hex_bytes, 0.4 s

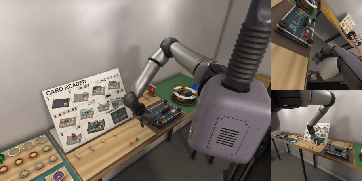R 97 653 734, 0 100 0, 96 0 28, 28, tips 12 19 105, 20 60 105, 5 60 105, -8 34 55. Base. Camera 724, 3 52 85, 100 -6 0

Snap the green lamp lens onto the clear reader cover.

7876C97FE80C7F31E4A62800800800800800800800800800800800800800800800
